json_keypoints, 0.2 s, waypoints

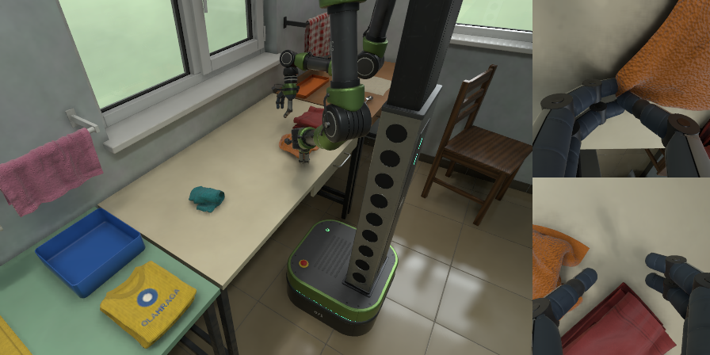R 461 -157 279, 30 0 -96, 79 -57 24, 49, tips 0 -34 146, 12 32 146, -12 32 147. L 246 -3 171, 11 -32 -94, 31 -88 34, 0, tips 0 4 142, 12 -9 145, -12 -2 143. Base. Camera -282 1031 979, 46 -64 -62, -82 -57 -3
{"right": {"points": [425.6, -157.1, 393.6, 433.7, -137.5, 270.5, 488.2, -176.7, 287.4], "thumb": [0.0, -33.8, 145.5], "index": [11.5, 32.5, 146.5], "middle": [-11.5, 32.5, 146.7]}, "left": {"points": [232.9, 35.9, 283.4, 249.4, -12.0, 174.1, 243.1, 5.7, 167.2], "thumb": [0.0, 4.5, 141.9], "index": [11.5, -8.7, 145.0], "middle": [-11.5, -2.5, 143.0]}, "base": [0.0, 0.0, 0.000]}

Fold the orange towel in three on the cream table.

{"right": {"points": [425.5, -157.1, 393.6, 433.5, -137.4, 270.5, 488.3, -176.8, 287.5], "thumb": [0.0, -33.3, 145.6], "index": [11.5, 32.8, 146.5], "middle": [-11.5, 32.4, 146.8]}, "left": {"points": [233.1, 36.0, 283.4, 249.7, -11.8, 174.1, 243.4, 5.9, 167.3], "thumb": [0.0, -13.6, 131.4], "index": [11.5, 9.5, 136.0], "middle": [-11.5, 9.0, 136.8]}}
